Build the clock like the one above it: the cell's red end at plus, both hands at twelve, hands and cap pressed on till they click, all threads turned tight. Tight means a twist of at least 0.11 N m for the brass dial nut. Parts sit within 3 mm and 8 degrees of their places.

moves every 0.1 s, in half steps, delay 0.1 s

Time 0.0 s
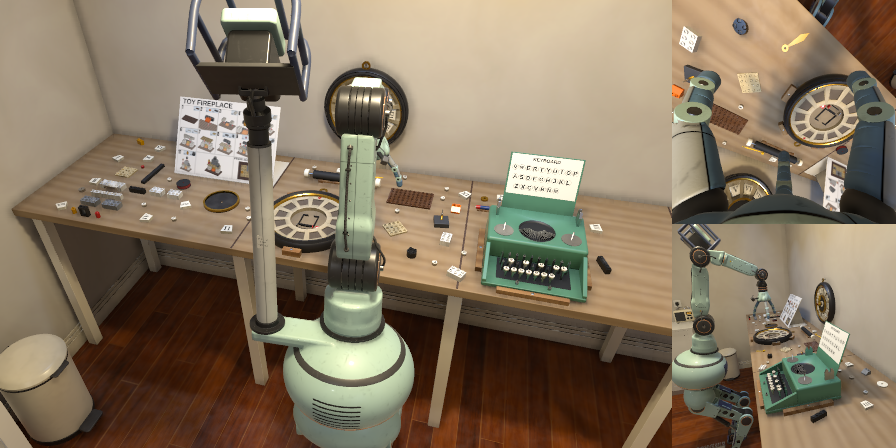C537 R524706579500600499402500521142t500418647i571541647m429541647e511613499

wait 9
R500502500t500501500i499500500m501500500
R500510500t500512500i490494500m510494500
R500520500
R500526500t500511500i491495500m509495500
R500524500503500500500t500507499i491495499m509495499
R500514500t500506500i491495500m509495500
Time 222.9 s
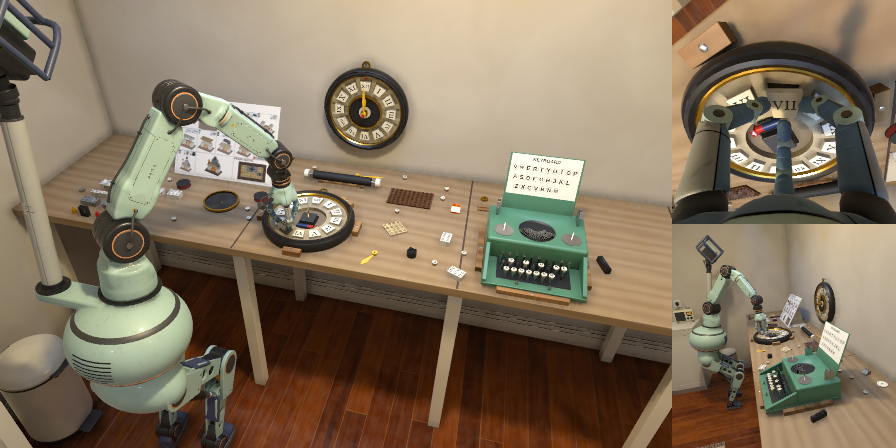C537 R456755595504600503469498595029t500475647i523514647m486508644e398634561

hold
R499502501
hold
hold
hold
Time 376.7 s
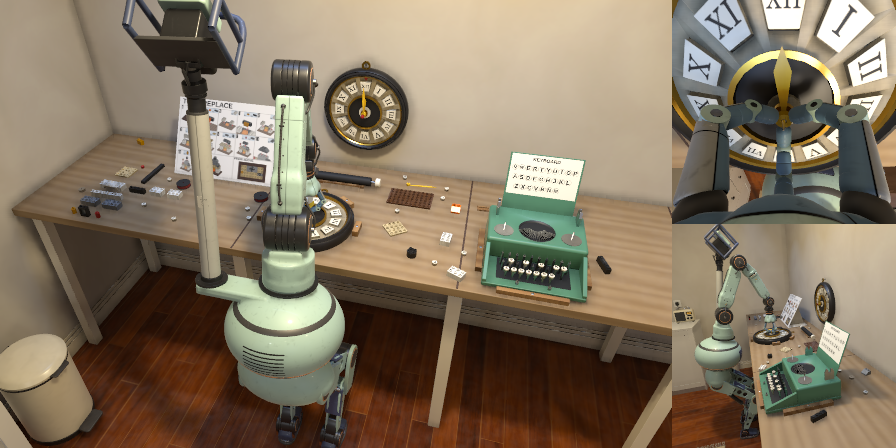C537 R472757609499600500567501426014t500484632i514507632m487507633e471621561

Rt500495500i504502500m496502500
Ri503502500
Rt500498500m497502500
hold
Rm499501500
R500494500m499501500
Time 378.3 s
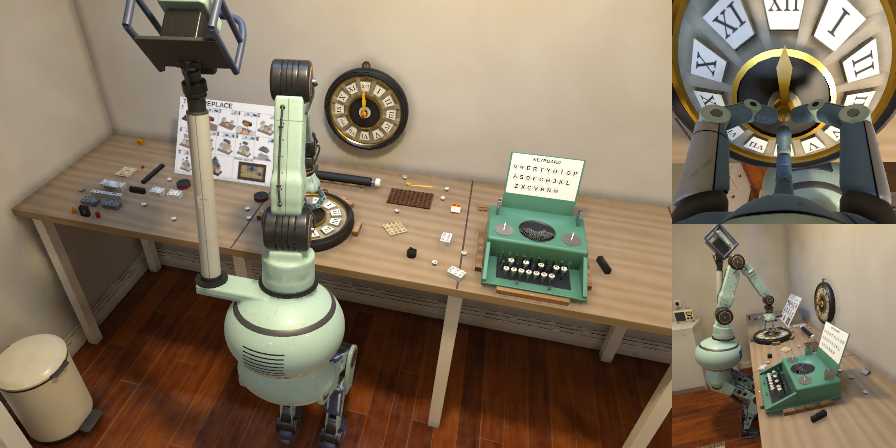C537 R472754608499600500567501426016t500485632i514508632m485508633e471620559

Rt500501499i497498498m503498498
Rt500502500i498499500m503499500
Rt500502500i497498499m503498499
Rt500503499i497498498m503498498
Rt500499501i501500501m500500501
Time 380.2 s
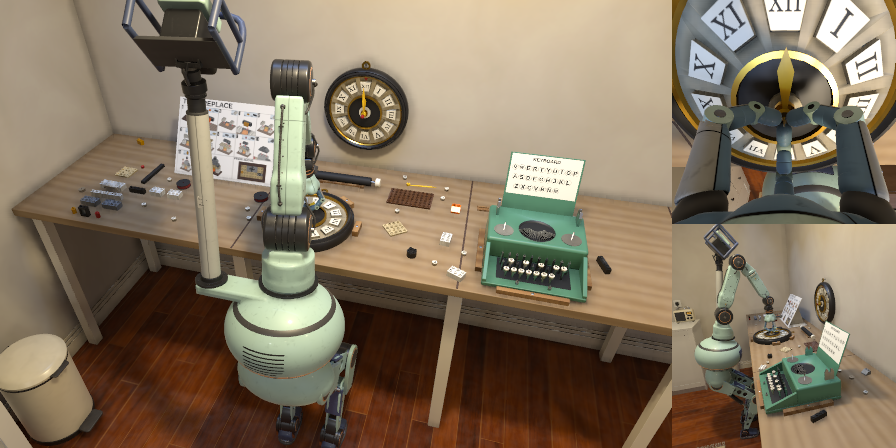C537 R472755609500600501567501426007t500488631i510506631m490506631e471620560

Rt500504499i494496497m506496497
Rt500509495i487492491m513492491
R500516500t500515490i480488483m521488483
R499506499t500516489i479488481m521488481
R499498499t500512492i481489484m519490484
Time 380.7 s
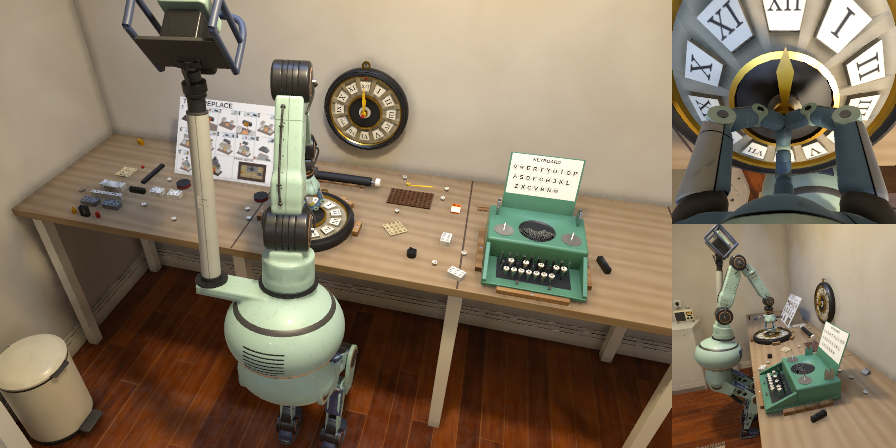C537 R472756609500600500567500425000t500493628i508504628m493503628e471620561

R500494500t500508494i486492489m514493489
R500494500t500503497i495497496m505498496
Rt500499499i501501499m499501499
Rt500497499i503502499m497502499
R499498501t500495499i505503499m495503499
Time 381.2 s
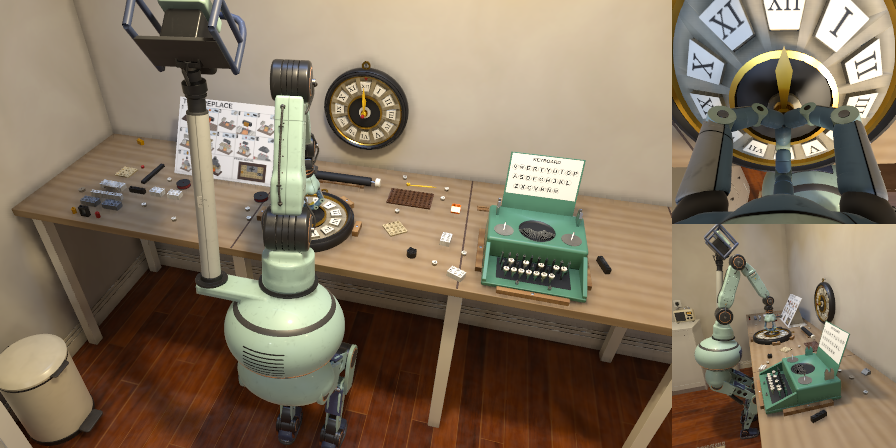C537 R472755609500600500567500426001t500491629i508504629m493503629e471620560

Rt500491502i507505502m492505502
Rt500492503i506504503m493505503
Rt500494503i505503503m495504504
Rt500497502i503502502m497502503
R500496500
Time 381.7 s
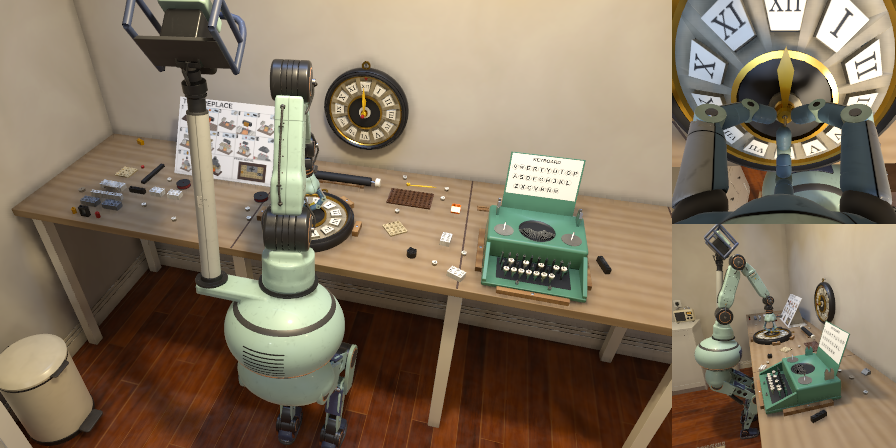C537 R472755609500600500567500426019t500482631i515509631m485509631e471620560

R500494500m499501501
R500492500
R500492500
Ri500500501
hold
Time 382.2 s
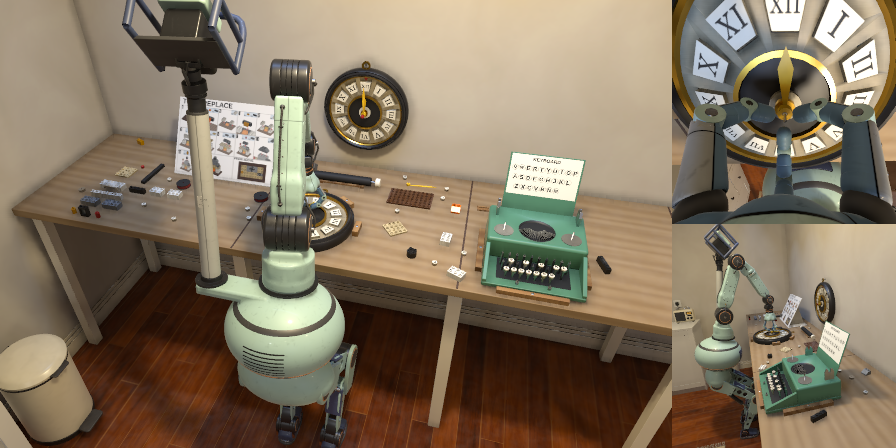C537 R472753609500600500567500426022t500481632i517510632m484510633e471619558

hold
R501490499
R501478499500498500500
R509466505500488500500
R519460512500472500500t500496500i503502500m496502500
R538470524500446500500
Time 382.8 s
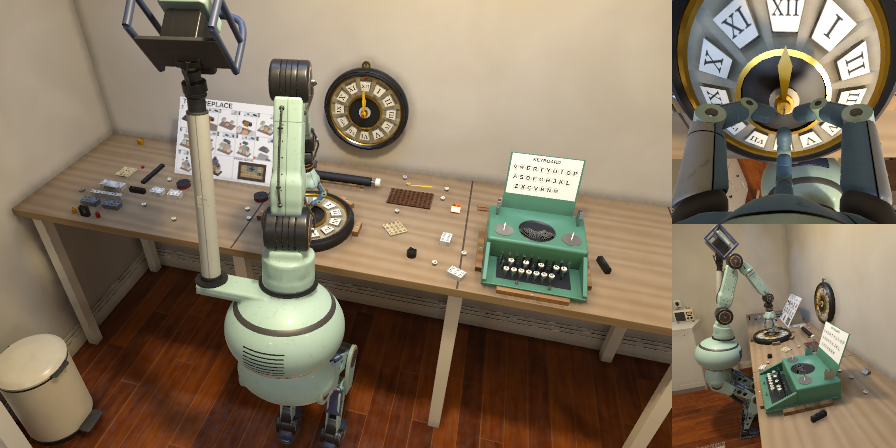C537 R473748610500600500572500430022t500481632i517510633m484510633e471618553

R555484535499422499500
R565496541499408499500m499501500
R571502544499398499500
R572506542500396497500
R574506544501394499500
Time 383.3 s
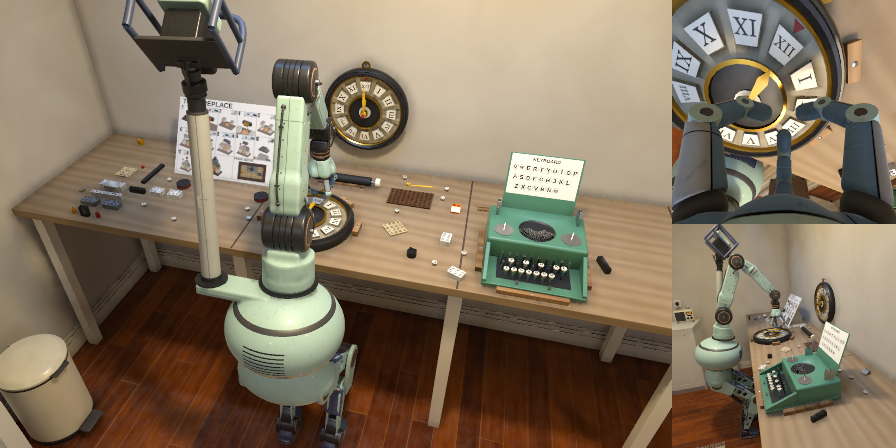C537 R487745618500600499600500492030t500477632i520512633m480512633e474620559

R573506545501394499500
R573508545500394497500
R573508545500394497500
R571506544500396497500
R571506544501396499500
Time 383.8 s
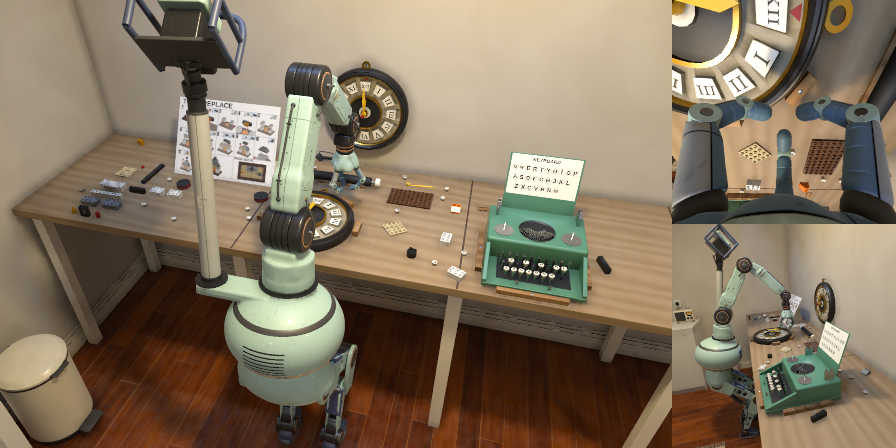C537 R508747632500600500555500584030t500477632i520512633m480512633e484628572

R573508545500394500500
R571508544499396499500
R571508544500396497500
R571508544501396499500
R571506544501396499500
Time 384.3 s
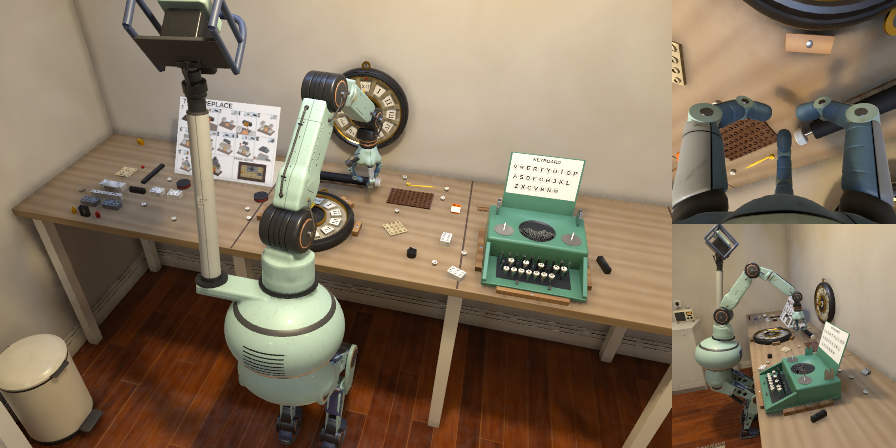C537 R526748643500600499470501595030t500477632i520512633m480512633e492637580

R572506542501394499500
R572508542500394497500
R571508535500394497500
R566508528501396499500
R565508527501396499500
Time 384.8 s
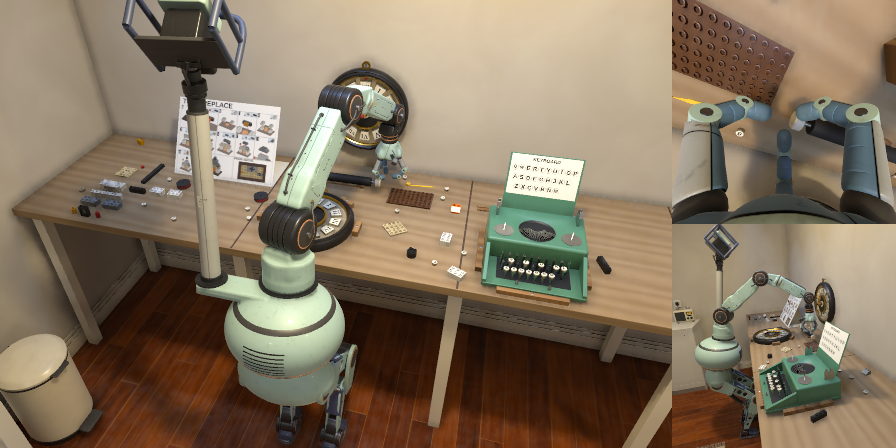C537 R547751655500600499402500519030t500477632i520512633m480512633e505653590

R564508531501398499500
R563510541501410499500
R556516549501428499500
R538524538501452499500
R519526520501476499500
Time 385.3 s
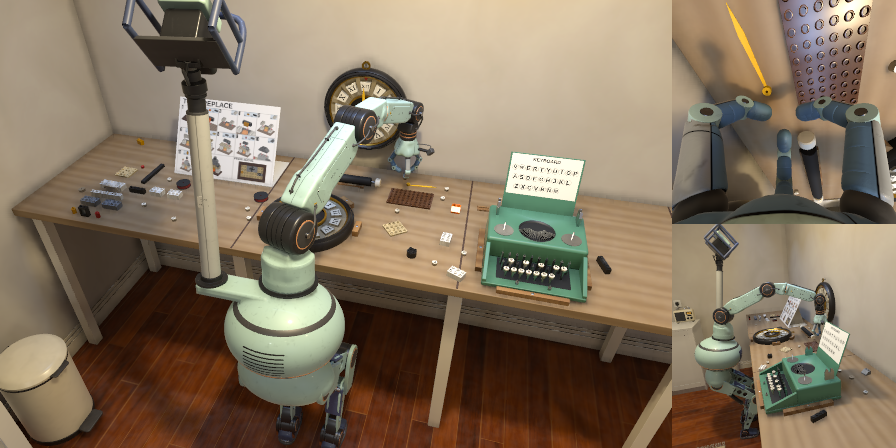C537 R563754665499600500418499442030t500477632i520512633m480512633e514675597

R507522510
R502516504501498499500
hold
R500502500
hold
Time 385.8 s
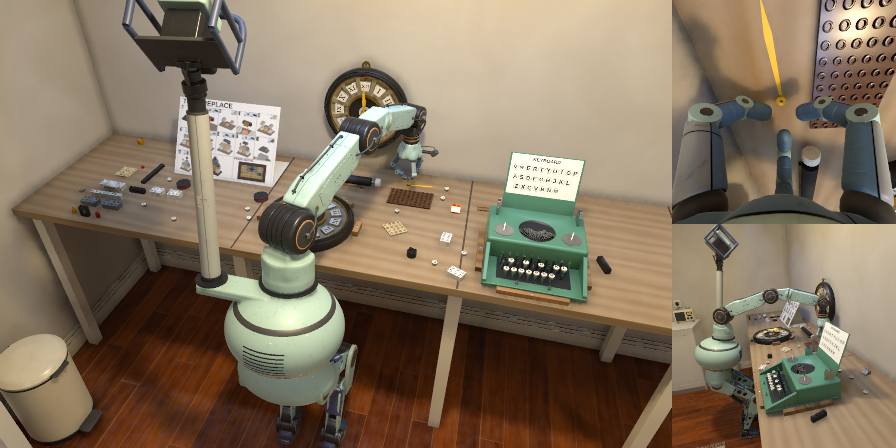C537 R564758667500600500423500436030t500477632i520512633m480512633e515678598

hold
hold
R500508500t500502500i498499499m501499499
R501518501t500504499i495497498m504497498
R503532503t500501500i499499499m501499499
R503540506t500502499i497498498m503498499
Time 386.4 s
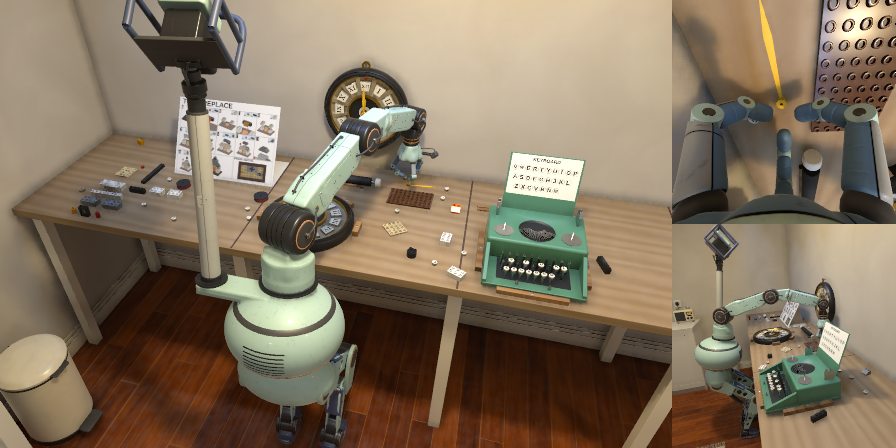C537 R565762667500600500423500437024t500479632i517510632m482510631e515680598

R502538504500502500500t500499500i500499500m500500501
R501528501t500502499i497498499m503498499
R500518500500500500500t500502499i497498499m503498499
R500512500t500500501i500500501m500500501
Rt500502500i498499499m502499499
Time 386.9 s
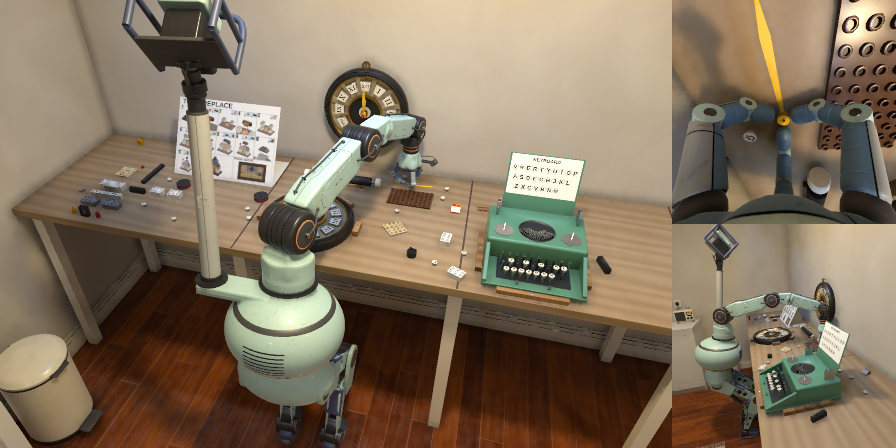C537 R565769668500600500422500437019t500481631i515508631m485509631e516685599

Rt500500501i500501501m500500501
Rt500502499i497499499m503499499
R500500500t500504501i498499502m503499502
Rm503498501
Rt500504501i498498501m503498501
Rt500504500i496498500m504498500
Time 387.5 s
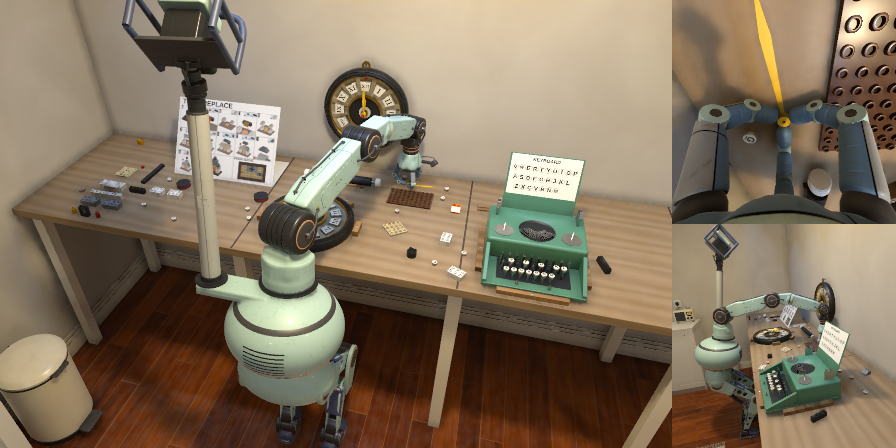C537 R565769668500600500422500437013t500485632i512507632m488507632e516685599

Rt500504500i496498500m504498500
Rt500500499i499500499m501499499
Rt500502498i497498497m503498497
Ri496498496m504497496
Rt500504498i495497497
Rm504498498
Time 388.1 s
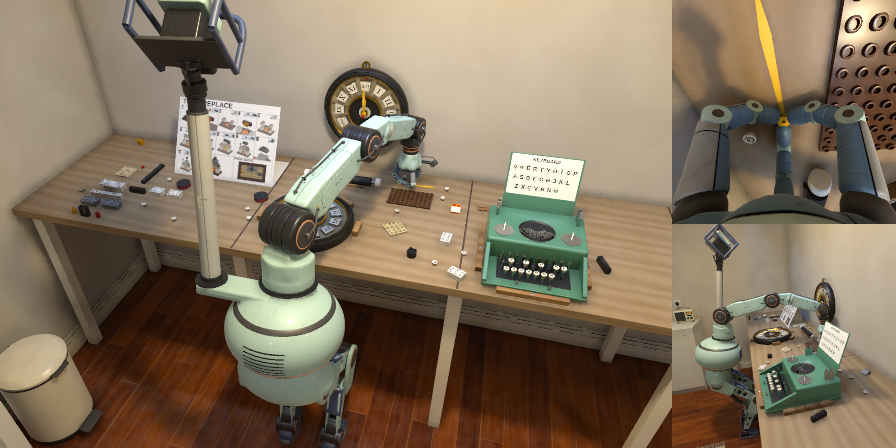C537 R565769668500600500422500437010t500486632i511506632m489506632e516685599

Ri496498498
hold
hold
hold
R500496500
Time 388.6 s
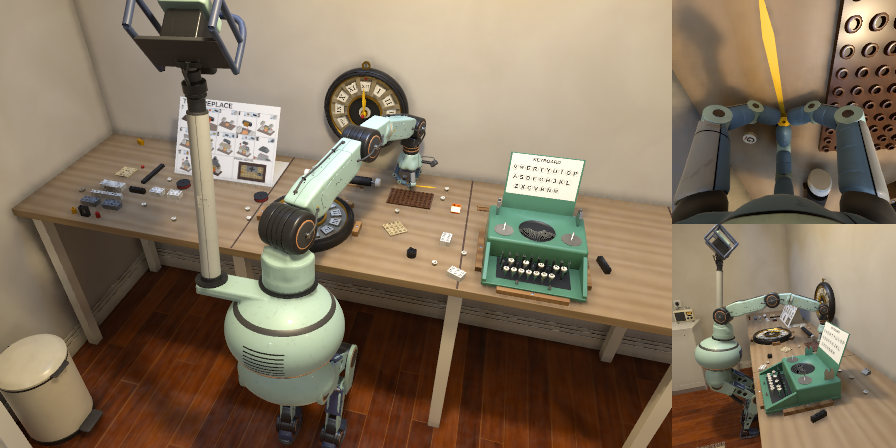C537 R565769668500600500422500437009t500487632i511506632m489506632e516685599

R500484500
R500468500
R499450499
R497436494500506500500
R482436478500522500500
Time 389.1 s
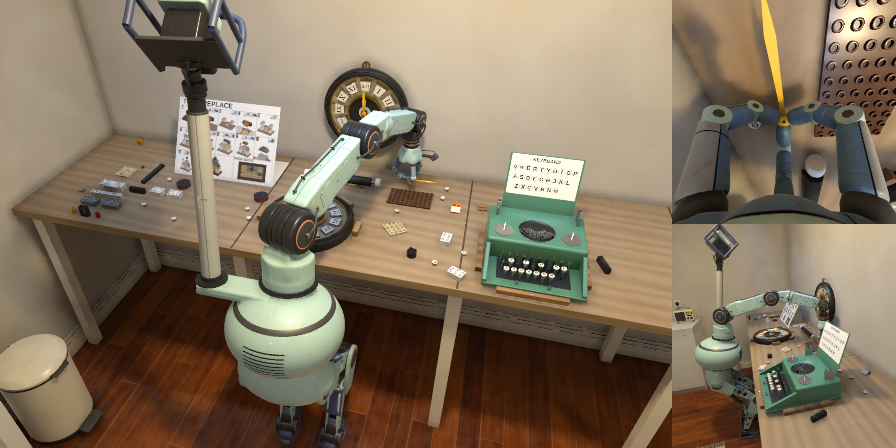C537 R565759668500600500421500438009t500487632i511507632m489506632e515679598

R464448462500542500500
R449462453499566501500
R437478453499588501500
R436488466499598501500
R435492479499604501500
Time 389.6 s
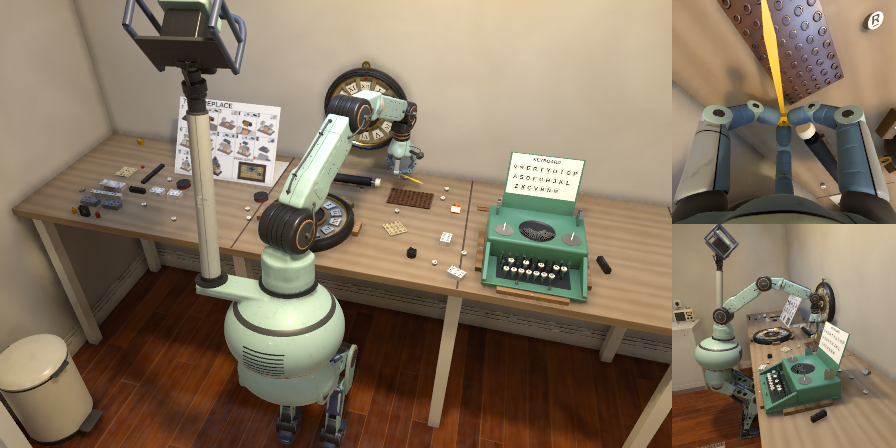C537 R551750657500600500400500499009t500487632i511507632m489506632e506654590

R435494476501606501500
R432494467501604501500
R430492460500606503500
R430492458499604501500
R432492456499604501500
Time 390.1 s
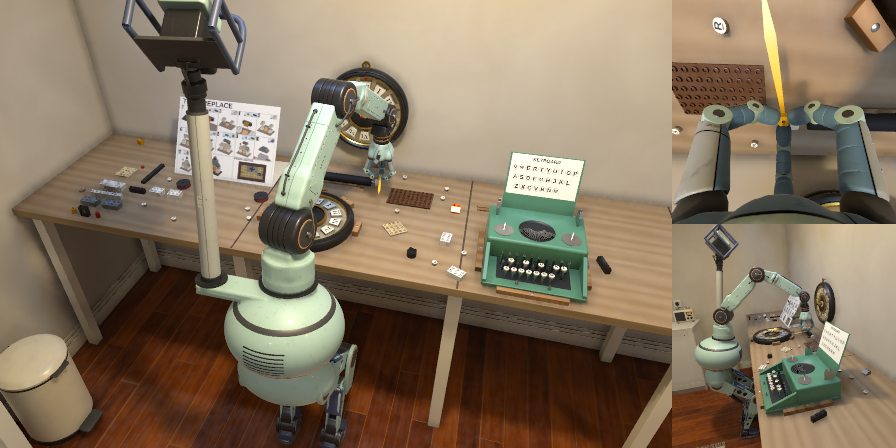C537 R533748647501600500444500583009t500487632i511507632m489506632e495640583

R430492455500606503500t500502499i496497498m505499498
R430494455500606503500
R430494458499606501500
R430492458499604501500
R429492456500606503500
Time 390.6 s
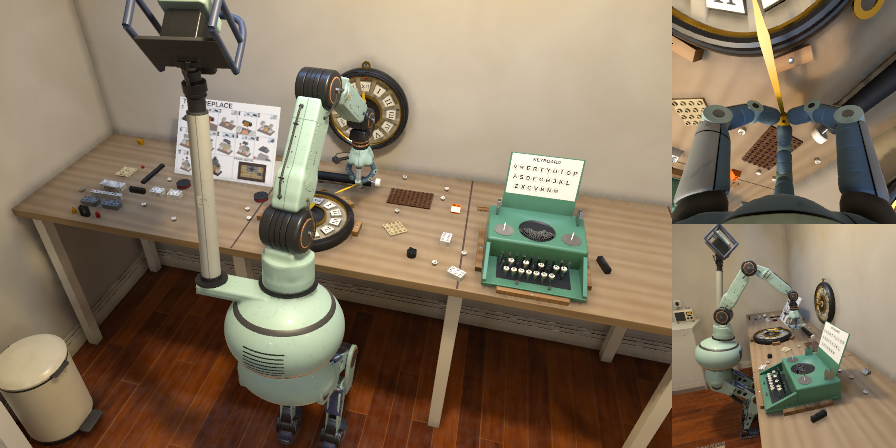C537 R514746635501600500538500593009t500487632i511506633m490507632e485629573

R430494458500606503500
R429496456500608503500
R429498456500604503500
R430498455499604501500
R430498455499606501500
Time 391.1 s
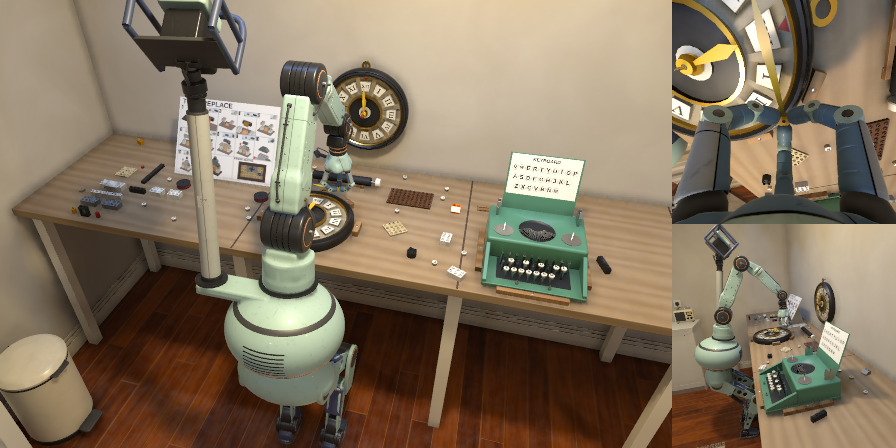C537 R497745624500600500596500529009t500487632i511506633m490507632e478623565

R430500458501606501500
R430500458501606501500
R430500458500604503500
R436502460500594503500
R448504465499580501500
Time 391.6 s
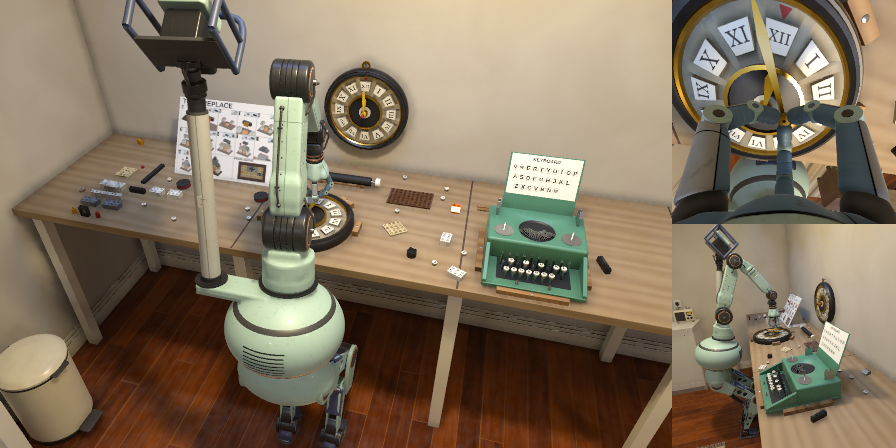C537 R476745611501600500573500432009t500487632i511506633m490507632e471617553

R467506480499552501500
R484508491500528503500
R494508497
R499506499
Ri495497496m503497497
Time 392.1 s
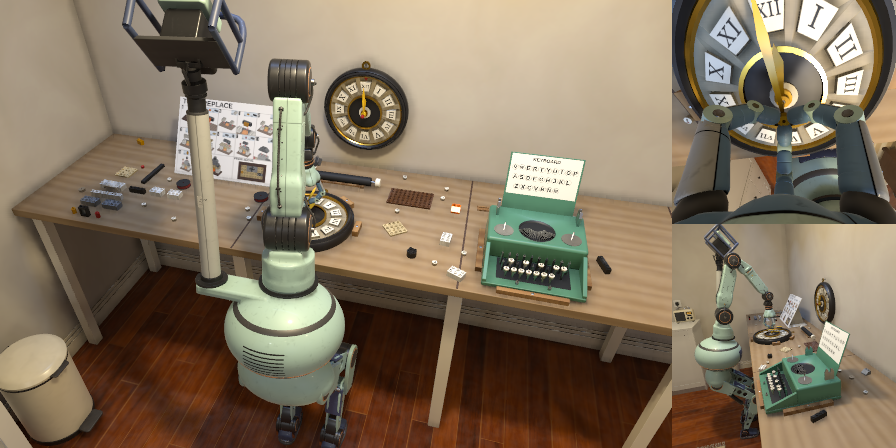C537 R472747608500600500554500416009t500487632i511506633m490507632e471617552

hold
hold
hold
hold
hold
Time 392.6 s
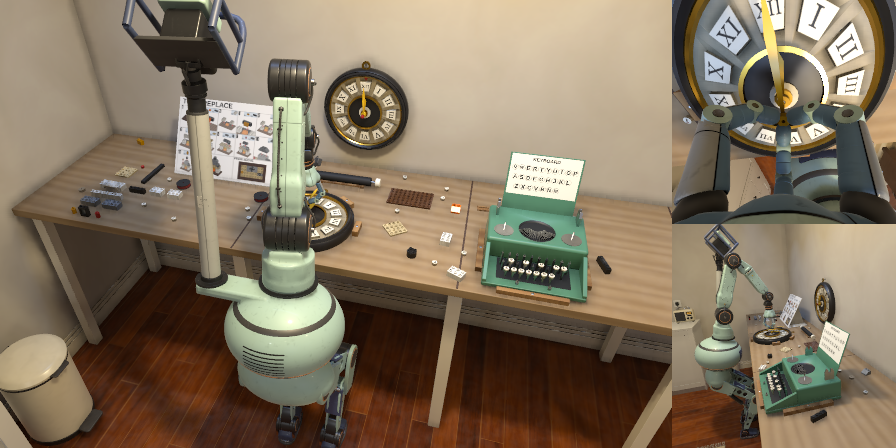C537 R472747608500600500554500416009t500486632i511506632m489505632e471617553

hold
R500504500
R500506500
R499510501t500503498i496498498m504499499
R499514501
R500516500500498500500
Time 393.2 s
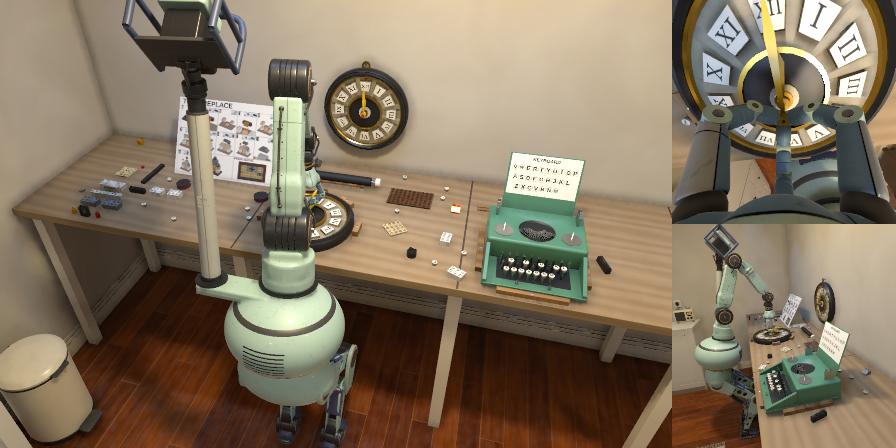C537 R472749608500600500554500416009t500486632i511506632m489506632e471618555

R500516500
R500512500
R500508500
R500506500
hold
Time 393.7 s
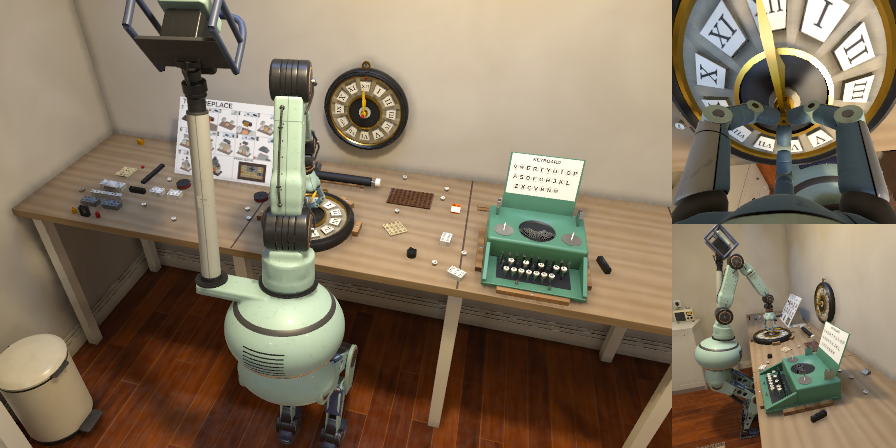C537 R472752608500600500555500416009t500486632i511506632m490506633e471619557

hold
hold
hold
R500504500
R500510500
R500512500
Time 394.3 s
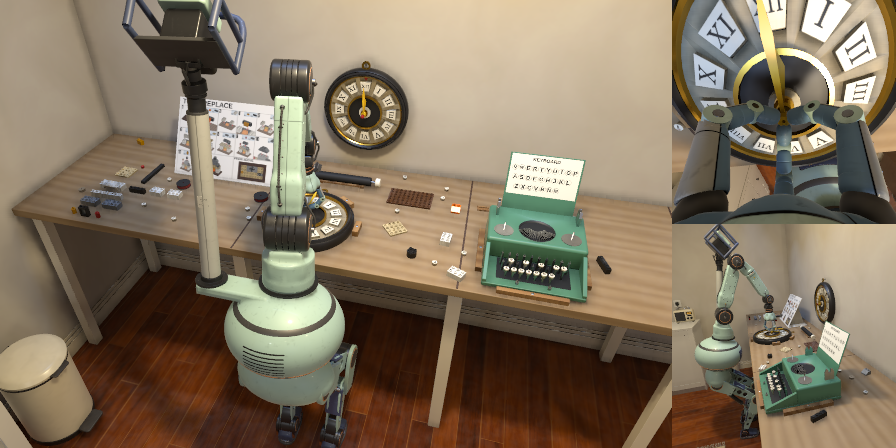C537 R472753608500600500555500416009t500486632i511506632m490506633e471619558

R500510500t500502499i497498498m503498498
R500506500t500501499i499499499m501499499
Rt500499500i501501500m499501500
Rt500497500i503502500m497502500
Rt500496500i504502500m496502500
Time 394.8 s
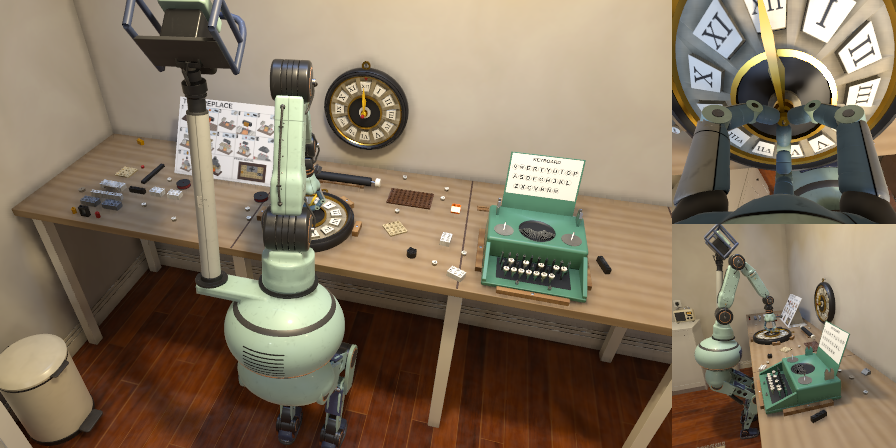C537 R472754608500600500555500416011t500485632i512507632m489506633e471620559

Rm497502500
Ri502501500m497502500
Ri501501500
hold
R500494500
R500488500
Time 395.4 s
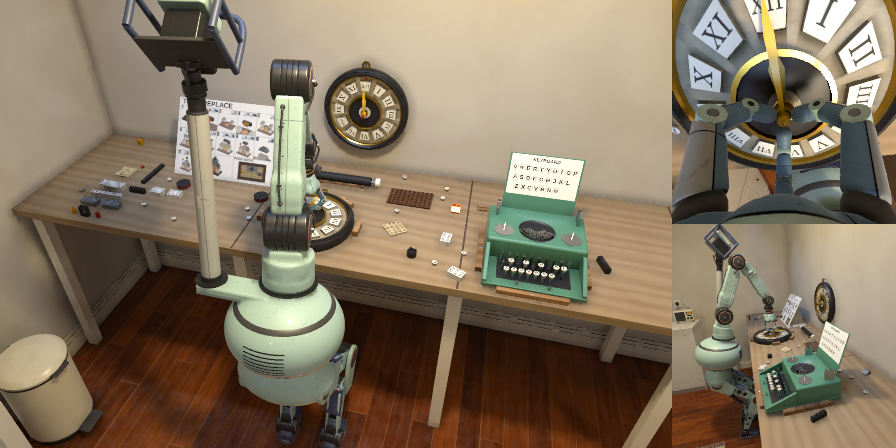C537 R472754608500600500555500416020t500482632i516509632m484509633e471620559

R500486500
R500486500
hold
hold
R500500500499502499500
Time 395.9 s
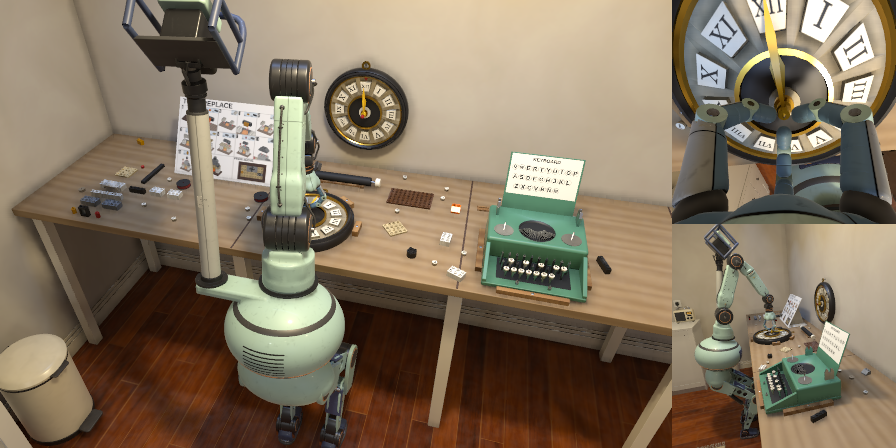C537 R472751608500600500555501416020t500482632i516509632m484509633e471619557

Rt500505500i496498500m504498500
R499500499500500500500
Rt500505500i496498500m504497500
R500500500t500501500i498499500m502499500
Rt500501499i497498498m503498498
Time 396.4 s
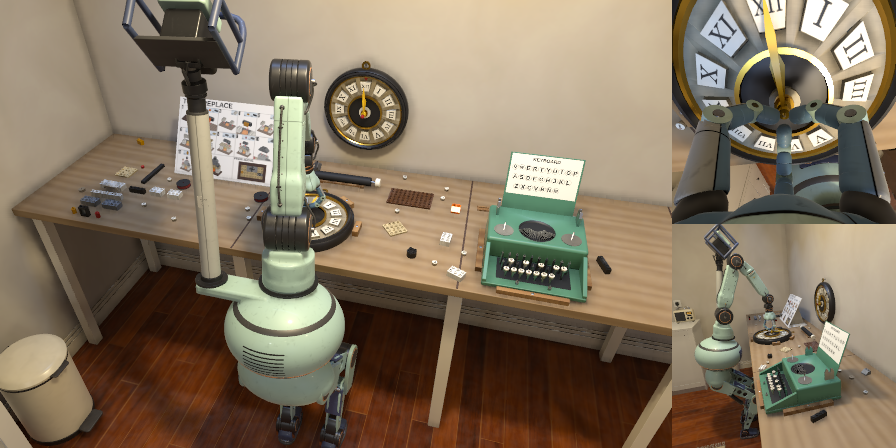C537 R472751608500600500554500416012t500487632i512507632m488507633e471619557

Rt500502500i498499500m502499500
Rt500501499i498499498m503499498
Rt500502499i497498498m504498498
Rt500501500i499500500m501499500
Rt500502499i497498499m503498499
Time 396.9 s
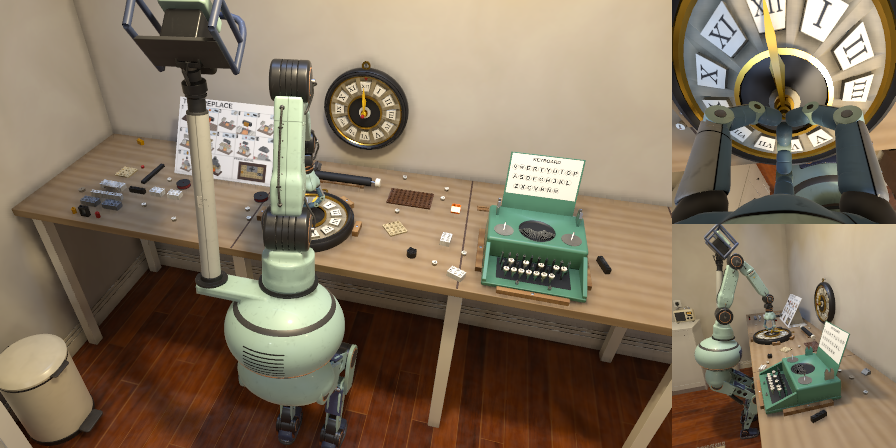C537 R472751608500600500554500416003t500490631i508505631m492504631e471619557

Rt500498501i502501502m498501502
Rt500501500i499499500m501499500
Rt500500502i502501502m498501502
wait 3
R500504500
R500512500
R500518503
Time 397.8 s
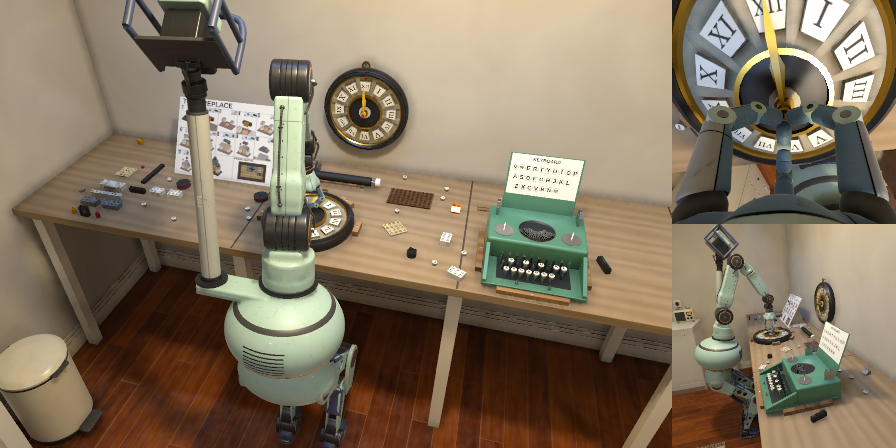C537 R472753608500600500554500416005t500490632i510506632m491505633e471619558

R500522503t500499500
R500524500
R501526499t500497503m501500500
R500524500t500500502i499498501m505497497
Rt500500502
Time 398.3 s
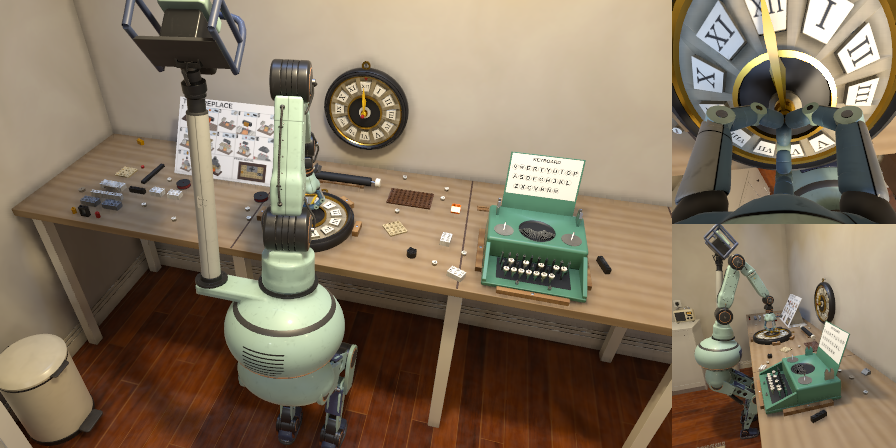C537 R472754609500600501554500416005t500491629i509506629m490506633e471620559

R500514500i498498501
R501506499t500501502m506497496
R500500500i497498500m507496495
R500494500t500502501
Rt500498501i500500501m504499497
R500498500t500493502i505503502m497503500
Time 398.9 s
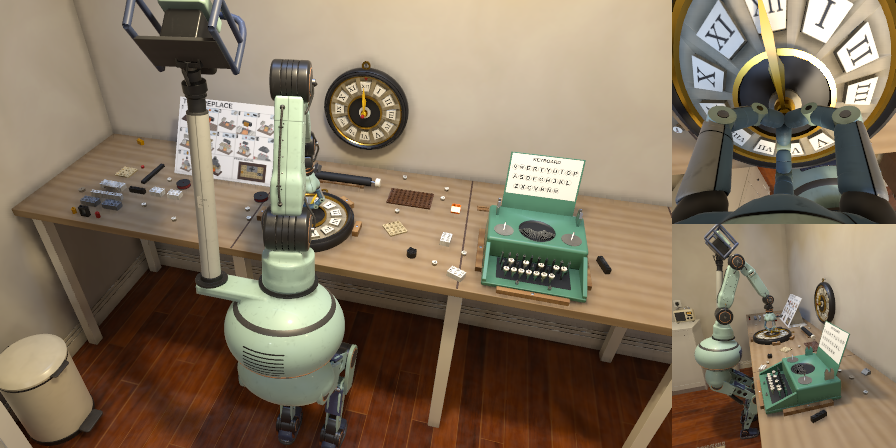C537 R472753609500600500554500416002t500491630i508505630m492504632e471619558

Rt500490502i508505503m492505501
Ri509505502m491505501
Rt500495501i506503501
Rm497502500
Rt500499500
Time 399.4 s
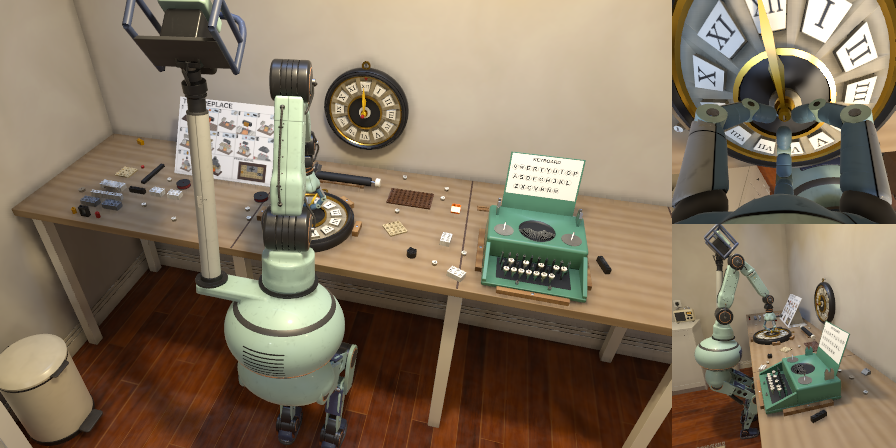C537 R472753609500600500554500416022t500481633i517510632m483510632e471619558

R500498500
R500496500
R500494500
R500492500
R500492500
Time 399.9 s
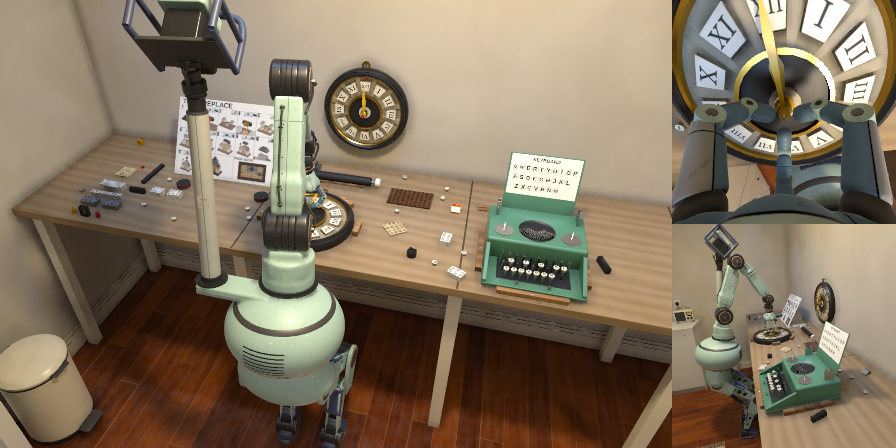C537 R472752609500600500554500416023t500481633i517510632m483510632e471619557

hold
hold
R500500500
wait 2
R500494500
R500486500
R500474500
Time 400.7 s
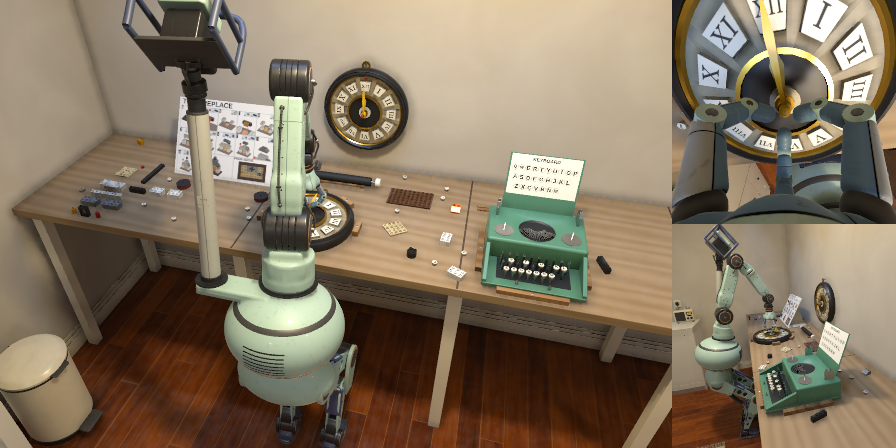C537 R472751609500600500554500416023t500481633i517510632m483510632e471618556

R500466500t500497500i502501500m498501500
R500468500
R500478500
R500488500
hold
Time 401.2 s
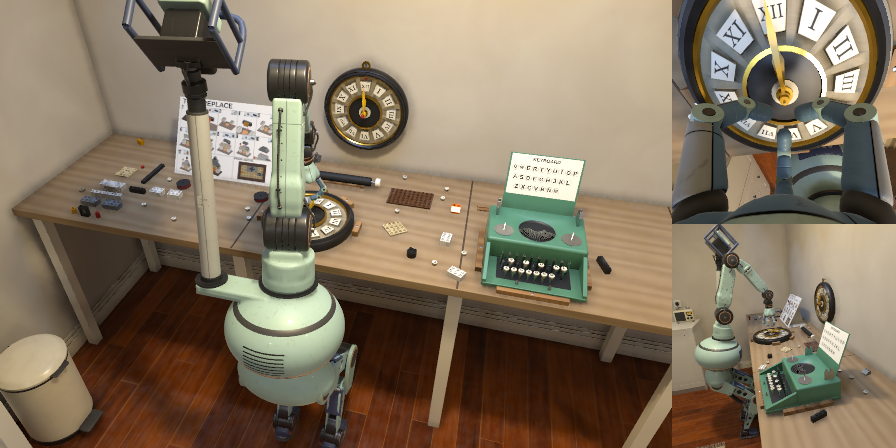C537 R472743609500600500554500416027t500478633i519511632m481511632e470616550

hold
hold
B499501500
B496505500
B491511500
B485518500
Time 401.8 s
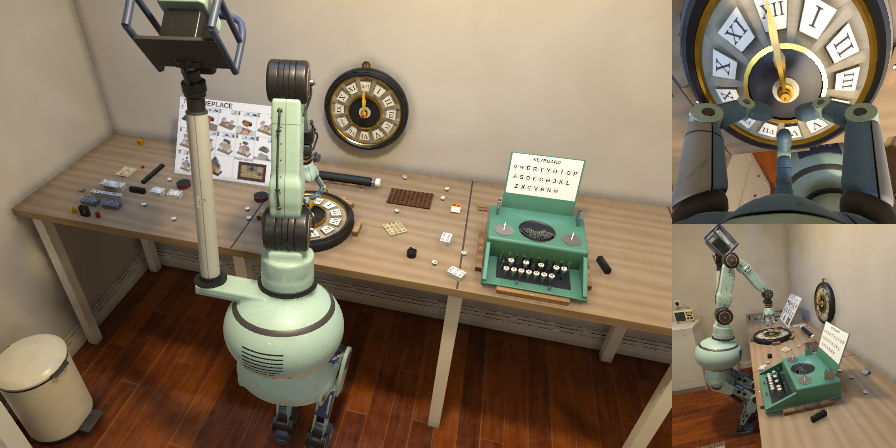C537 R470743608500600500554500416028t500478633i519511632m481511632e470616549

B481524500
B477528500
B475531500
B473533500
B472535500
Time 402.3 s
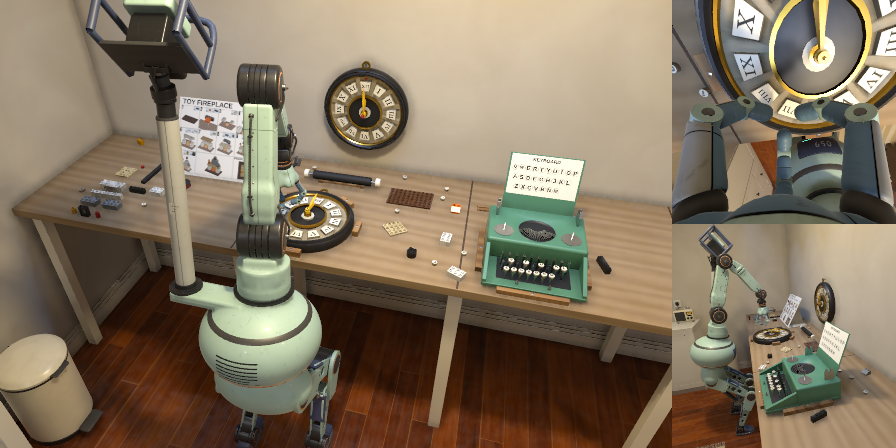C537 R453743601500600500554500416028t500478633i519511632m481511632e454616543

B472535501
B472535501
B473533500
B476530500
B479525500
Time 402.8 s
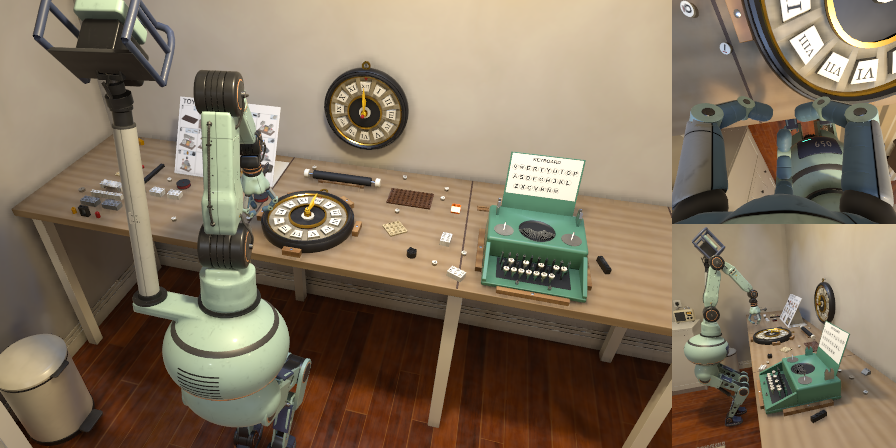C537 R431743592500600500554500416028t500478633i519511632m481511632e432616533

B484520500
B488515500
B493509500
B497504500
B500503500
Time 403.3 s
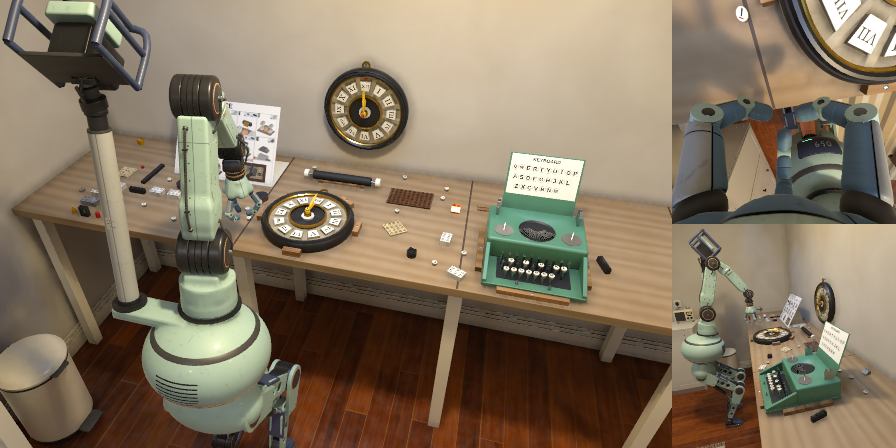C537 R420743587500600500555500416028t500478633i519511632m481511632e420616528

B500507500
B500513500
B500519500
B500524500
B500527500
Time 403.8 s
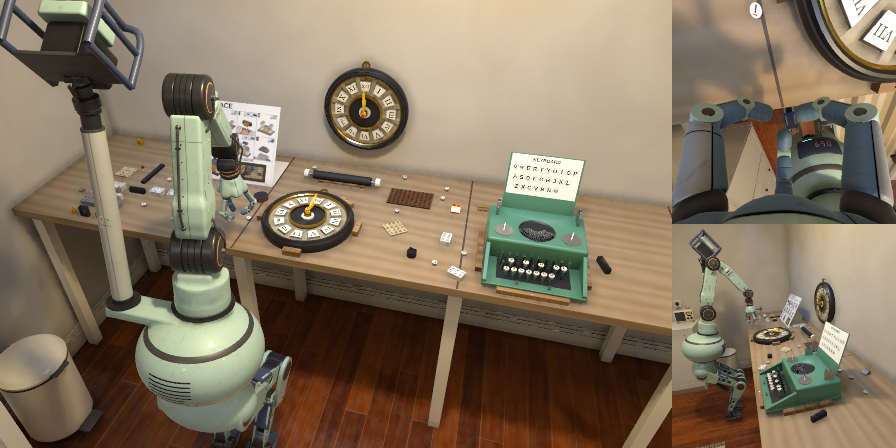C537 R414743590500600500554500416028t500478633i519511632m481511632e412616530

B500530500
B500533500
B500535500
B500536500
B500537500
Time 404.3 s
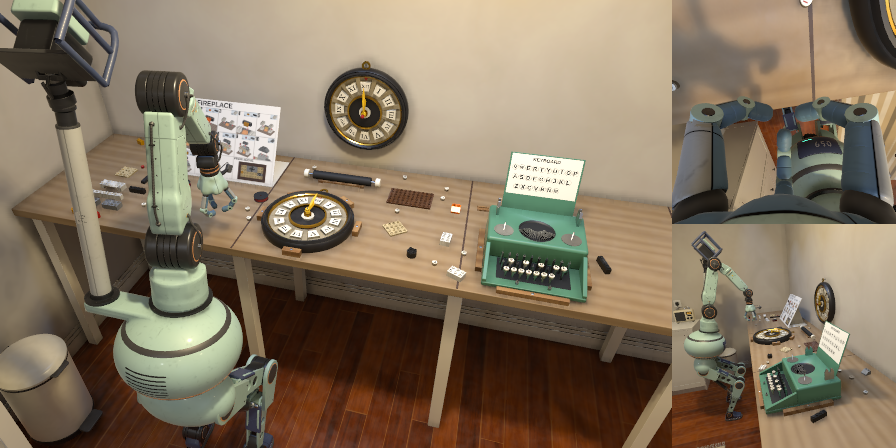C537 R396743595500600500555500416028t500478633i519511632m481511632e395616535

B500536500
B500536500
B500534500
B500531500
B500528500
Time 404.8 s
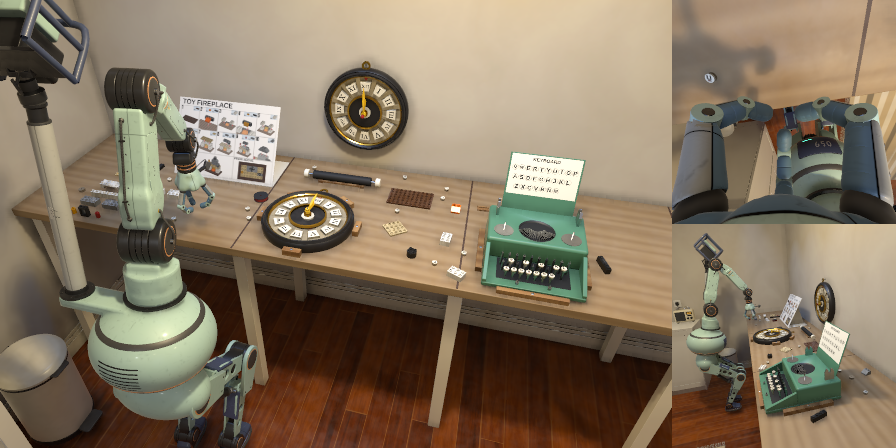C537 R378743600500600500555500416028t500478633i519511632m481511632e377616541

B500525500
B500520500
B500515500
B500510500
B500506500
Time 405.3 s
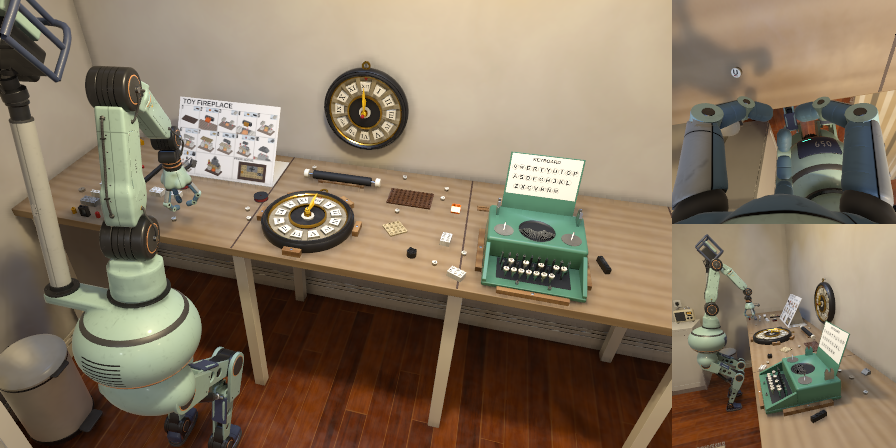C537 R369743602500600500555500416028t500478633i519511632m481511632e368616543

B502504500
B506507500
B511515500
B517523500
B521529500
